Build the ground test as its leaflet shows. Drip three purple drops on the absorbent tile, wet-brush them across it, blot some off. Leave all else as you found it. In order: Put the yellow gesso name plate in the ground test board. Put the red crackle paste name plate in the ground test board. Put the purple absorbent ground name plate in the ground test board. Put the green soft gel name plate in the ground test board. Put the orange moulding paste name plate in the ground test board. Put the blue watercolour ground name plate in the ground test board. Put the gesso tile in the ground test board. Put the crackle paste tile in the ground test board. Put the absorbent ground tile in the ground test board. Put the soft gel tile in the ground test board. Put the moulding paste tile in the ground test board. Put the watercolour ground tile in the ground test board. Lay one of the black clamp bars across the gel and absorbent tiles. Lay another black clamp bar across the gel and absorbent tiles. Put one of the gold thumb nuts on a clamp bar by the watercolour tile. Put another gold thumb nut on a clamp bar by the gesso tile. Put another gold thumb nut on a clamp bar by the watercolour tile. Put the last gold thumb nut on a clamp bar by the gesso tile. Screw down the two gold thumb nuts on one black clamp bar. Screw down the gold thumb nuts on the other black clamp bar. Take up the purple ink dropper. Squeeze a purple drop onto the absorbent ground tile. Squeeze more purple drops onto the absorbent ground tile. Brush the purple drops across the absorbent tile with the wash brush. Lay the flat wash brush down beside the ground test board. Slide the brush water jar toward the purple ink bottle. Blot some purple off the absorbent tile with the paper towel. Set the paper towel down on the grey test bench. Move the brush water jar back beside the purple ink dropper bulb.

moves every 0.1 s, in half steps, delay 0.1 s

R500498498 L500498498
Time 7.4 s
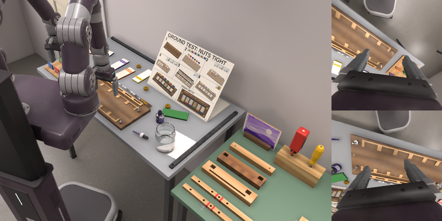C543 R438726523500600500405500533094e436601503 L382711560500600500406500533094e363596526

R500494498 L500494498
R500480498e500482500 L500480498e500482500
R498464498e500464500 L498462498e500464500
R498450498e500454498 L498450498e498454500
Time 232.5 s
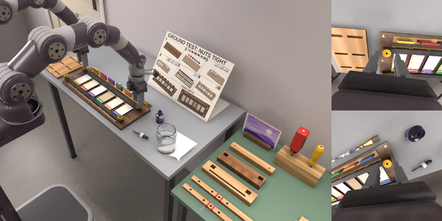C543 R476735517500600500551500414040e442627482 L396735596500600500563500422043e368627557

R498540496 L498538500
R500530498 L498528500
L498514498
R498502498
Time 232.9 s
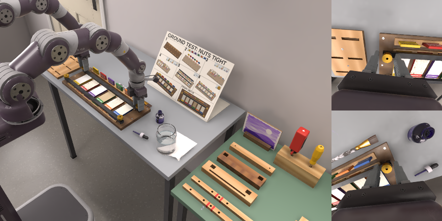C543 R476743516500600500551500414040e443633483 L396743596500600500563500422043e368633557

hold
hold
hold
R500498500500500500460 L500498498500500500460
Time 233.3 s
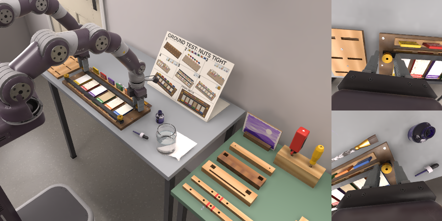C543 R476743516501600500551500414040e443634483 L396743596500600500563500422043e368634557

R500498498500506500500 L498498498500506500460
R498498498500518500500 L498498498500518500471
R498498498500554500500 L498498500500554500500
R498500498502590500500 L498500500502590500500
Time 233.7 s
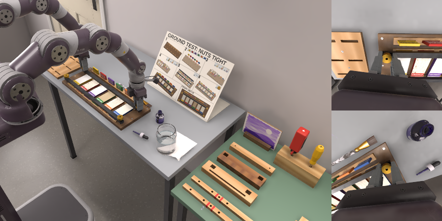C543 R476743516501600500542500409026e443634483 L396743596500600500554500416026e368634557

R498500498502608500500 L498500500502608500500
R498502498500610500500 L498500500500612500500
R498502498500610500500 L498500500500612500500
R498502498500610500500 L498500500500612500500
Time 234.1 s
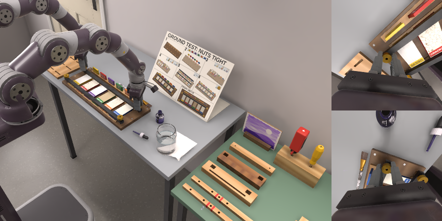C543 R476743516501600501457501410025e443634483 L396743596500600501470501405025e368634557

R498502498500612502500 L498500500500612500500
R498502500502612502500 L498500500500612500500
R498502500502612500500 L498500500500612500500
R498502500500610500500 L498502500500612500500
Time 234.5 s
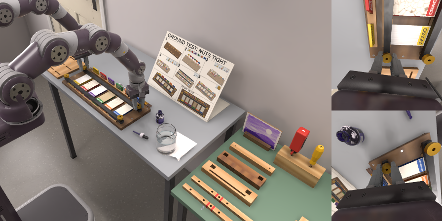C543 R476743516501600501408501461025e443634483 L396743596500600501414501448025e368634557

R498500500502610502500 L498500500500610500500
R500500500502610500500 L498500500500610500500
R500500500502612500500 L498502500500610502500
R500500500502612500500 L498500500500612502500
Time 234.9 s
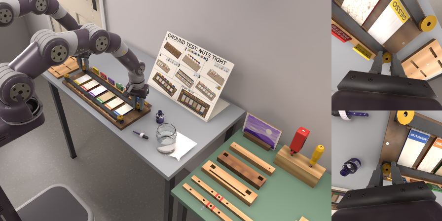C543 R476744516501600500408501540025e443634483 L396743596501600501404500527025e368634557

R500500500502610502500 L498500500500612500500
R500500500502610502500 L498500500500610500500
R500500500502612500500 L498500500500610500500
R500498498502612500500 L498500500500612500500
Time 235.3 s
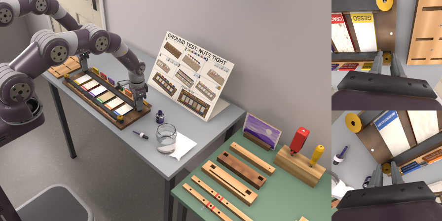C543 R476744516501600500467500594025e443634483 L396743596500600500454500589025e368634557

R500500498502610500500 L498500500500612500500
R500500498502610500500 L498500500500610500500
R500500498502612500500 L498500500502610500500
R500500498502612500500 L498500500502612500500
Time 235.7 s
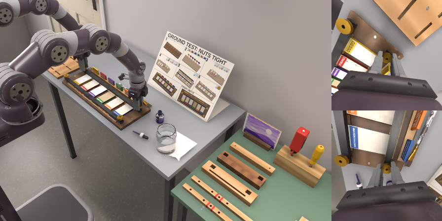C543 R476744516500600500547500588025e443634483 L396743596500600500534500594025e368634557

R500500498502612498500 L498500500500612500500
R500500498502612498500 L498502500500610500500
R500500498500610500500 L498502500502610500500
R500502498500610500500 L498500500502612500500
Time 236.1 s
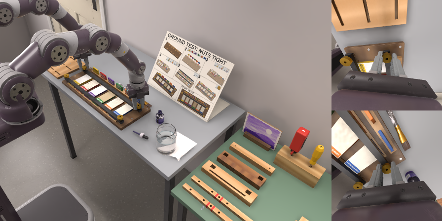C543 R476744517501600501597499526025e443634483 L396743596500600500592500540025e368634557

R500502498500612500500 L498500500500612500500
R500502498500604500500 L498500500500604500500
R498502498500564500500 L498500500500564500500
R498502498500524500500 L498500500500524500500
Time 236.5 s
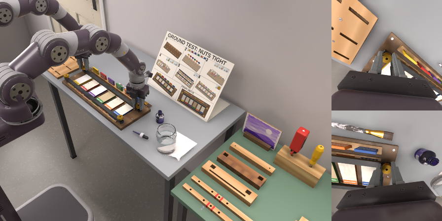C543 R476744517501600500588500452025e443634483 L396743596500600500594500465025e368634557

hold
hold
R498498500500500500500 L498498500500500500500
hold
hold
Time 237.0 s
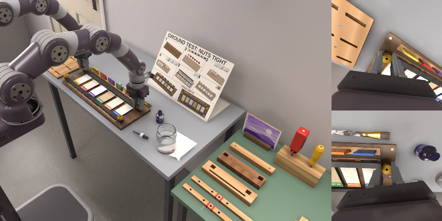C543 R476744517501600500585500447025e443634483 L396743596500600500592500460025e368634557

hold
R498498498500500500500 L498498498500500500500
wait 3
R498498500500498500512 L498498500500498500512
R498500498500494500500 L498500500500494500500
R498502498500482500500 L498502500500482500500
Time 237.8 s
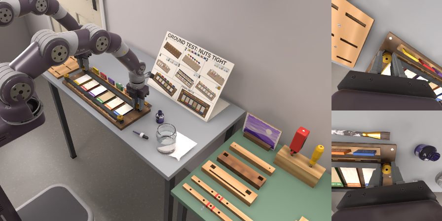C543 R476744517501600500585500448037e443634483 L396743596500600500592500461030e368634557

R498502498500446500500 L498500498500446500500
R500500498500410498500 L498498498500410500500
R500498498500394498500 L498498498502394500500
R498498498500390500500 L498498498502390500500
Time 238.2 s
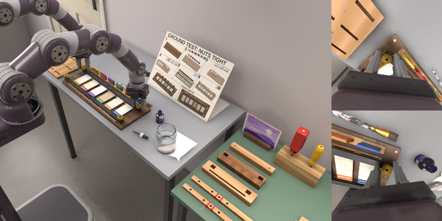C543 R476744517501600500599499483037e443635483 L396743596500600500600500497037e368635557

R498498498500390500500 L500498496500390500500
R498498498500390500500 L500498498500388500500
R498498498500390500500 L498498498500390500500
R498498498500390500500 L498498498500390500500
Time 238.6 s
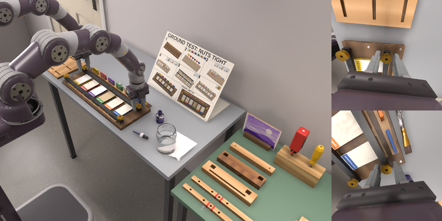C543 R476744517501600501580499560037e443634483 L396743596500600501570500571037e368635557

R500498498500390500500 L498498498500390500500
R500498498498388500500 L498498498500390500500
R498498498498390500500 L500498498500390500500
R498498498500390500500 L500498498500390500500
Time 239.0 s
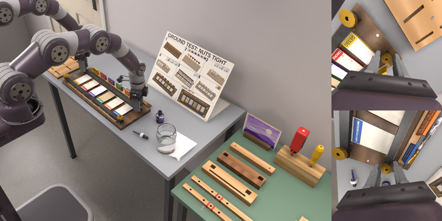C543 R476744516501600501511499599037e443635483 L396743596500600500497500600037e368635557

R498498498500390500500 L498498498500390500500
R498498498500390498500 L498498498500390500500
R498498498500390498500 L498498498500390500500
R498498498500390500500 L498498498500390500500
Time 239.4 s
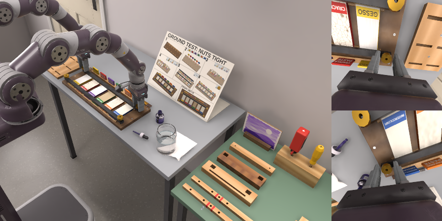C543 R476744516501600501435500576037e443634483 L396743596500600500425500566037e368635557

R500498498498390500500 L500496498502390500500
R500498498498390500500 L500496498502390500500
R498498498500390500500 L498498498500390500500
R498498498500390498500 L498498498500390498500
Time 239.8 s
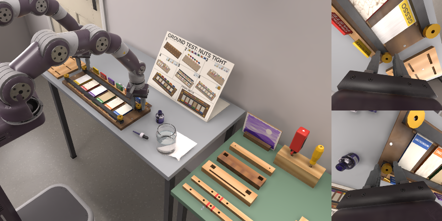C543 R476744516501600500400501505037e443635483 L396743596500600501400500491037e368635557

R498498498500390498500 L498498498500390498500
R498498500500390500500 L498498498500390500500
R500498498500390500500 L498500498500390500500
R500498498500390498500 L500498498500390500500
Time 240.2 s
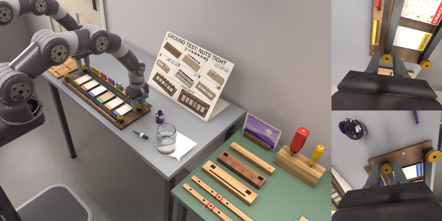C543 R476744516501600501428501431037e443635483 L396743596500600500439500421037e368635557

R498498498500390498500 L500498498500390500500
R498498498500390500500 L498498498500390500500
R498498498500390500500 L498498498502390500500
R500498498500398498500 L498498498502398500500
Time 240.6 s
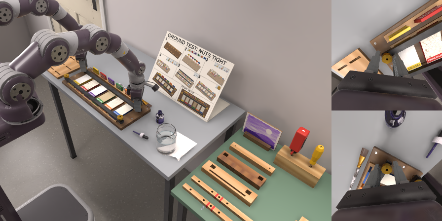C543 R476744516501600501501501400037e443635483 L396743596500600500515500401037e368635557

R500498498500434498500 L500498498500436500500
R498498498500476500500 L500498498500476500500
hold
L498498498
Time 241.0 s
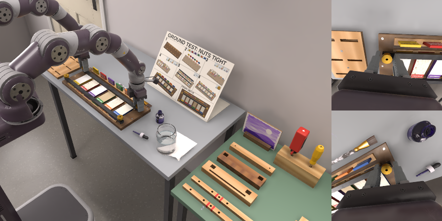C543 R476744516501600501549500413037e443634483 L396743596500600500561500420037e368635557

R498498500500502500463 L498496498500502500463
R498498500500506500500 L498496498500506500500
R500498498500518500500 L498498500500518500500
R500498498500554500500 L498498500500554500500
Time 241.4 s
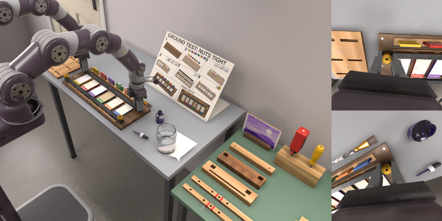C543 R476744516501600501547500412027e443635483 L396743596500600500559500419027e368635557

R500498498500590500500 L498498500500590500500
R500498498500606500500 L498498500500606500500
R500498498500610500500 L498498500500610500500
R500498498502612500500 L498498500500612500500
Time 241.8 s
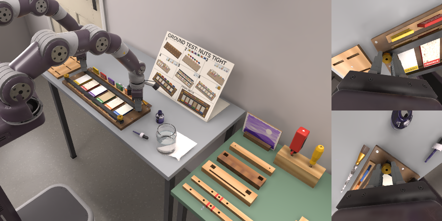C543 R476744516501600501493501400027e443635483 L396743596500600500508500400027e368635557

R498498498502612500500 L498498500500612500500
R498498498500610500500 L498498500500612500500
R498498498500610500500 L498498500500612500500
R498498498502610500500 L498498500500612500500
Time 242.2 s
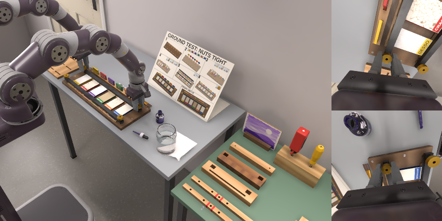C543 R476744516501600500416501445027e443635483 L396743596500600501425500433027e368635557

R498498498502610500500 L498498500500612500500
R498498498502610500500 L498498500500612500500
R498498498500610500500 L498498500500612500500
R498498498500610502500 L498498500500612500500
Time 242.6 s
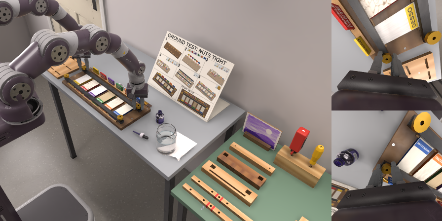C543 R476744516501600501401501513027e443635483 L396743596500600501400500499027e368635557

R498498498502610502500 L498496500500610500500
R498498498502612500500 L498496500500610500500
R500498498502612500500 L498496500500612500500
R500498498502610500500 L498496500500612500500
